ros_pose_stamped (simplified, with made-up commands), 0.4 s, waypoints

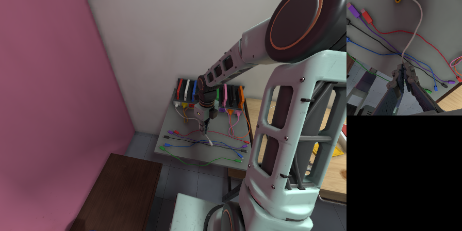R 423 99 105, -9 -11 -99, 81 -59 -1, 2. Base. Camera -5 154 696, 63 16 -76, 24 -97 0
pose: {position: {x: 0.4233, y: 0.0995, z: 0.1049}, orientation: {x: 0.889, y: 0.452, z: -0.066, w: 0.030}}
gripper: {position: 0.0022}
base: {forward: 0.0000, left: 0.0000, turn_left: 0.000}

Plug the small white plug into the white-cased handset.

pose: {position: {x: 0.4887, y: 0.0678, z: 0.1040}, orientation: {x: 0.770, y: 0.634, z: -0.053, w: 0.043}}
gripper: {position: 0.0000}
base: {forward: 0.0001, left: 0.0000, turn_left: 0.000}
